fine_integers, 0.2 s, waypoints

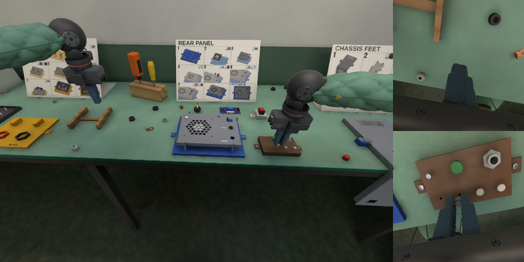R 571 -265 54, 0 0 -100, 0 -100 0, 10. L 659 402 149, 0 0 -100, 0 -100 0, 0. Base. Head 3 41. Camera 144 5 468, 75 4 -66, 5 -100 0
57080,-26490,5423,-31385,-10,-31,979,65906,40152,14937,31400,66,-1,0,0,0,0,524,7163

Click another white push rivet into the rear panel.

57171,-24782,8203,-31390,-15,-32,32,65915,40130,14944,31394,67,-1,18,1,2,-1,544,7161
